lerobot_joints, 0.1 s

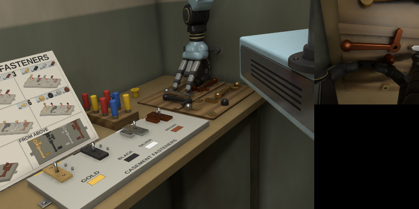R joints -11 62 4 76 -2 43 -121, 830 203 19, -3 3 -100, -71 70 5, 38, tips 0 -32 158, 30 116 164, 0 29 160, -30 119 162. Torso joints 621. Base. Camera -372 403 401, 94 -1 -35, -6 -99 -11
{"j1.pos": -11.4, "j2.pos": 61.9, "j3.pos": 4.3, "j4.pos": 76.0, "j5.pos": -2.0, "j6.pos": 43.4, "j7.pos": -120.8, "grip.pos": 25, "thumb_x.pos": 0.0, "thumb_y.pos": -32.0, "thumb_z.pos": 158.0, "index_x.pos": 30.3, "index_y.pos": 116.2, "index_z.pos": 163.7, "middle_x.pos": 0.0, "middle_y.pos": 28.9, "middle_z.pos": 160.4, "ring_x.pos": -30.3, "ring_y.pos": 118.9, "ring_z.pos": 161.9, "t1.pos": 620.9, "forward.pos": 0.0, "left.pos": 0.0, "turn_left.pos": 0.0}

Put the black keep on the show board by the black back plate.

{"j1.pos": -11.4, "j2.pos": 61.5, "j3.pos": 4.3, "j4.pos": 76.1, "j5.pos": -2.0, "j6.pos": 43.7, "j7.pos": -120.7, "grip.pos": 15, "thumb_x.pos": 0.0, "thumb_y.pos": -29.0, "thumb_z.pos": 156.9, "index_x.pos": 30.3, "index_y.pos": 112.6, "index_z.pos": 166.5, "middle_x.pos": 0.0, "middle_y.pos": 22.5, "middle_z.pos": 158.2, "ring_x.pos": -30.3, "ring_y.pos": 113.4, "ring_z.pos": 165.8, "t1.pos": 621.0, "forward.pos": -0.1, "left.pos": 0.0, "turn_left.pos": 0.0}
